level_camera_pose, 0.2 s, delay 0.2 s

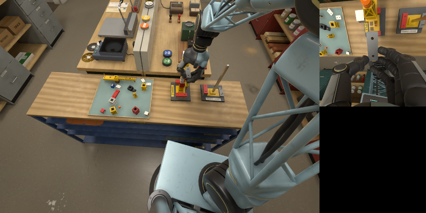R 156 561 503, -7 100 1, 99 7 -16, 23, tips 0 -22 175, 30 21 178, 0 24 178, -30 2 175. Base. Camera 1702, 0 87 49, 100 0 0
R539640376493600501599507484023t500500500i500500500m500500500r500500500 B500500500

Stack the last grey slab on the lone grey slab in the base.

R571646371494600501599506484008t500512495i500493497m500490497
